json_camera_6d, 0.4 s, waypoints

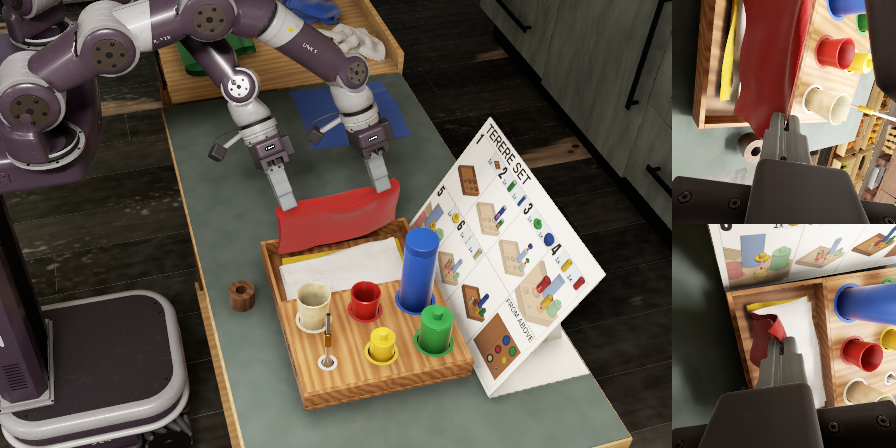R 84 -75 1518, 30 85 42, 27 35 -90, 2. L -88 -39 1480, 35 91 20, 25 11 -96, 2. Base. Camera 1158, 2 -73 -68
{"right": {"position": [0.084, -0.075, 1.518], "rotation": [0.914, -0.385, 0.126, 0.272, 0.350, -0.896], "gripper": 0.002}, "left": {"position": [-0.088, -0.039, 1.480], "rotation": [0.902, -0.390, 0.187, 0.248, 0.111, -0.962], "gripper": 0.002}, "base": [0.000, 0.000, 0.000]}

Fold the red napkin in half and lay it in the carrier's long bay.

{"right": {"position": [0.099, -0.046, 1.494], "rotation": [0.909, -0.393, 0.137, 0.264, 0.288, -0.921], "gripper": 0.000}, "left": {"position": [-0.069, -0.011, 1.457], "rotation": [0.897, -0.392, 0.204, 0.231, 0.023, -0.973], "gripper": 0.006}, "base": [0.000, 0.000, 0.000]}
